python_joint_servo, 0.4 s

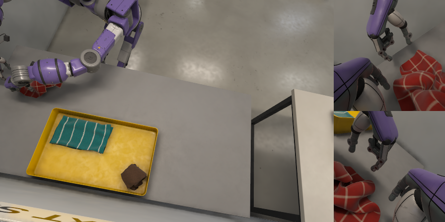R joints 124 51 -86 90 83 -57 12, 633 -194 878, 0 0 -100, 87 49 0, 37, tips 15 11 125, 15 82 126, 6 43 75, -10 40 66. L joints 120 9 -74 53 93 -66 -29, 655 -61 878, 0 0 -100, -36 93 1, 37, tips 15 -11 125, 15 -83 126, 6 -43 74, -10 -41 66. Torso joints 289. Base. Camera 768 728 1882, -37 -8 -93, -48 87 12
right.servo_j([2.172, 0.891, -1.501, 1.572, 1.444, -1.000, 0.202])
right.gripper.move(0.037)
right.move_thumb(0.015, 0.011, 0.125)
right.move_index(0.015, 0.082, 0.126)
right.move_middle(0.006, 0.043, 0.075)
right.move_ring(-0.010, 0.040, 0.066)
left.servo_j([2.090, 0.151, -1.287, 0.920, 1.628, -1.156, -0.501])
left.gripper.move(0.037)
left.move_thumb(0.015, -0.011, 0.125)
left.move_index(0.015, -0.083, 0.126)
left.move_middle(0.006, -0.043, 0.074)
left.move_ring(-0.010, -0.041, 0.066)
torso.move(0.289)
base.move(0.000, 0.000, 0.000)

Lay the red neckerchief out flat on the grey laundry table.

right.servo_j([2.064, 0.882, -1.527, 1.561, 1.368, -0.899, 0.214])
right.gripper.move(0.036)
right.move_index(0.015, 0.083, 0.126)
right.move_ring(-0.010, 0.040, 0.065)
left.servo_j([2.006, 0.152, -1.336, 0.909, 1.615, -1.063, -0.542])
left.move_ring(-0.010, -0.040, 0.065)
